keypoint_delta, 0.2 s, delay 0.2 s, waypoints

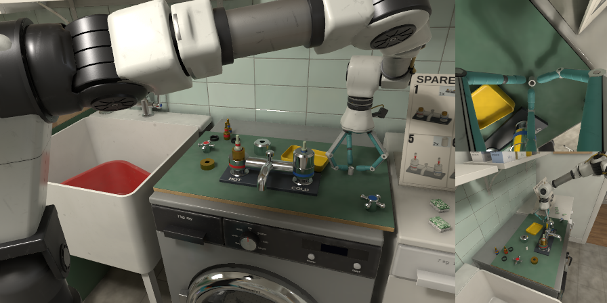R 313 521 780, 0 100 0, -15 0 -99, 25, tips 0 -18 167, 17 10 167, -16 9 167. Base. Camera 1383, -3 48 88, 100 6 0

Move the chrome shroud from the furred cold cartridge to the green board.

R487453497503499528495499472t500484513i515508519m485508515 B500500500
